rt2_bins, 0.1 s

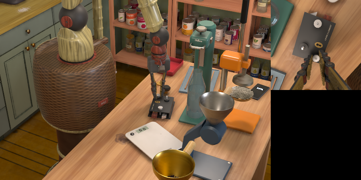R 400 157 58, 0 0 -100, -60 -80 0, 18. Camera 1482 -1096 1116, -59 61 -53, 72 70 -1

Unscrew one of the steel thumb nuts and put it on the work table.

0 129 129 129 128 128 170 231
